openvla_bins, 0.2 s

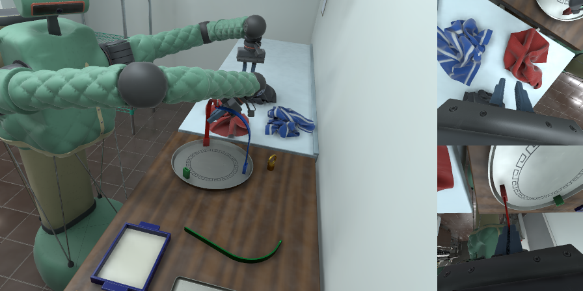R -31 -100 1198, -78 60 20, 22 56 -80, 3. L 123 -290 1344, -9 83 56, -100 -7 -6, 22. Base. Camera 716, 8 -82 -56

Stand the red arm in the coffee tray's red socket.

128 128 128 128 128 128 33 128 128 128 128 128 128 50 128 128 128
